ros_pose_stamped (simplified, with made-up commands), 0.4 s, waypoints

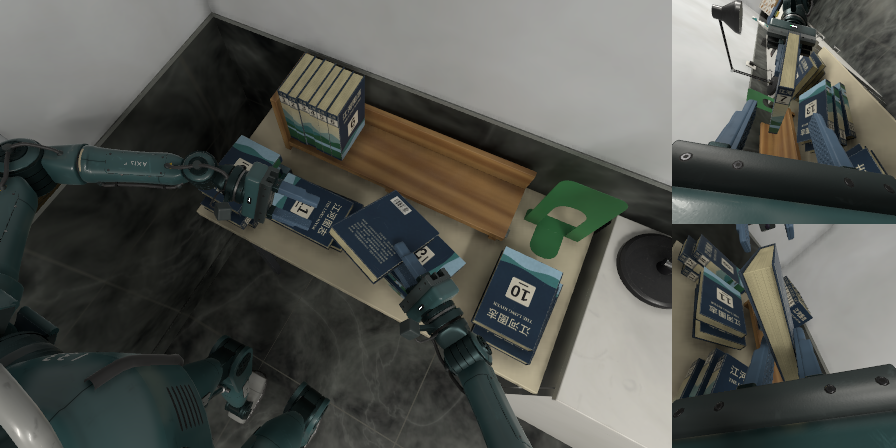R 495 -197 990, 51 86 -6, 38 -16 91, 23. L 476 -19 1029, 17 -96 -24, -36 16 -92, 62. Base. Camera 265 -249 1695, 30 24 -92, 49 -87 -7
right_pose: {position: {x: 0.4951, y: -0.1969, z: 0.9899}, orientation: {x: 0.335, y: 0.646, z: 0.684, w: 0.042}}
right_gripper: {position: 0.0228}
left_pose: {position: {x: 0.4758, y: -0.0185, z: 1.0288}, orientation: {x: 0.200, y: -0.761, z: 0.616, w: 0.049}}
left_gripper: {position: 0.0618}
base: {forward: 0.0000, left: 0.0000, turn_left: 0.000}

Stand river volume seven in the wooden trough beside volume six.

right_pose: {position: {x: 0.4955, y: -0.1972, z: 0.9906}, orientation: {x: 0.334, y: 0.644, z: 0.687, w: 0.042}}
right_gripper: {position: 0.0000}
left_pose: {position: {x: 0.4895, y: -0.0956, z: 1.0107}, orientation: {x: 0.199, y: -0.759, z: 0.617, w: 0.063}}
